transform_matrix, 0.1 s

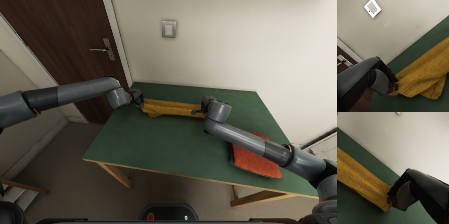R 593 -202 70, 31 -6 -95, 94 -15 31, 0, tips 17 32 123, 23 47 124, 6 46 124, -13 48 121. L 650 167 75, 31 -5 -95, -94 15 -31, 0, tips 16 -36 124, 24 -51 125, 6 -52 125, -13 -47 121. Base. Head 0 46. Camera 131 0 525, 70 0 -72, 0 -100 0
right matrix: 0.164 0.937 0.307 0.593 0.986 -0.153 -0.059 -0.202 -0.008 0.313 -0.950 0.070; gripper: 0.000; thumb: 0.017 0.032 0.123; index: 0.023 0.047 0.124; middle: 0.006 0.046 0.124; ring: -0.013 0.048 0.121
left matrix: -0.153 -0.939 0.309 0.650 -0.988 0.147 -0.046 0.167 -0.002 -0.312 -0.950 0.075; gripper: 0.000; thumb: 0.016 -0.036 0.124; index: 0.024 -0.051 0.125; middle: 0.006 -0.052 0.125; ring: -0.013 -0.047 0.121
base: 0.000 0.000 0.000
head: 0.001 0.800

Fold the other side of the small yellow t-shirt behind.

right matrix: 0.165 0.938 0.306 0.584 0.986 -0.154 -0.059 -0.201 -0.008 0.312 -0.950 0.060; thumb: 0.020 0.060 0.112; index: 0.022 0.032 0.117; middle: 0.006 0.039 0.120; ring: -0.012 0.048 0.121
left matrix: -0.154 -0.939 0.308 0.641 -0.988 0.147 -0.045 0.168 -0.003 -0.311 -0.950 0.064; thumb: 0.021 -0.068 0.110; index: 0.023 -0.033 0.117; middle: 0.006 -0.043 0.120; ring: -0.012 -0.047 0.121
head: -0.001 0.799
